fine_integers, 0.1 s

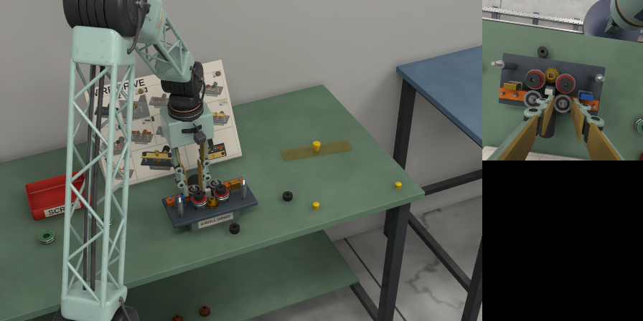R 517 -353 102, 0 0 -100, -1 100 0, 38. Base. Camera -893 1 1298, 75 -26 -61, -36 -93 -4
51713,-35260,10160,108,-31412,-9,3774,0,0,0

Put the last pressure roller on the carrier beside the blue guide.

51635,-35199,10061,105,-31396,-25,5274,3,11,1
